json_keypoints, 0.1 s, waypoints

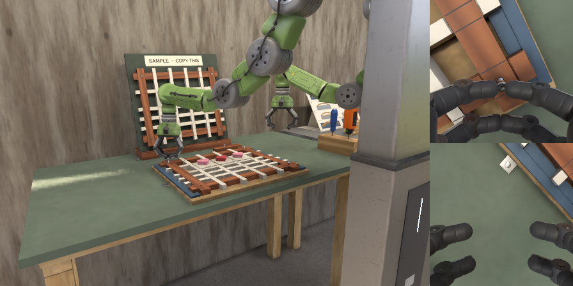R 443 -98 965, 0 1 -100, 71 71 1, 52, tips 19 -34 133, 18 34 133, -18 34 133, -18 -34 134. L 556 396 885, -5 9 -99, 50 86 6, 5, tips 19 10 131, 18 -11 130, -18 -6 130, -18 6 130. Base. Camera -486 763 1210, 85 -47 -24, -49 -87 -3
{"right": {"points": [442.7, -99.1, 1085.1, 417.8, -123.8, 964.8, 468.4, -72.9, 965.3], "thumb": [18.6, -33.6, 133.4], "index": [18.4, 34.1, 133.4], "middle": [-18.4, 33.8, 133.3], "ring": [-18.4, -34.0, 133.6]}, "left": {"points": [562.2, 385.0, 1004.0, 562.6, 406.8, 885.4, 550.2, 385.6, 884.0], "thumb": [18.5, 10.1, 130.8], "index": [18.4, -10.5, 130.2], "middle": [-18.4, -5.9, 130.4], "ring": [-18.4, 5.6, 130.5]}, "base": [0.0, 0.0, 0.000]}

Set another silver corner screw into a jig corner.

{"right": {"points": [442.9, -99.5, 1084.8, 418.0, -124.4, 964.6, 468.0, -73.1, 965.0], "thumb": [18.5, -33.7, 133.4], "index": [18.4, 34.2, 133.8], "middle": [-18.4, 34.1, 133.4], "ring": [-18.4, -34.2, 133.7]}, "left": {"points": [562.1, 386.0, 997.3, 561.5, 404.8, 878.3, 551.5, 387.5, 877.3], "thumb": [18.5, 7.6, 129.2], "index": [18.4, -8.0, 128.7], "middle": [-18.4, -2.4, 128.4], "ring": [-18.4, 2.1, 128.5]}, "base": [-0.2, -0.7, 0.000]}
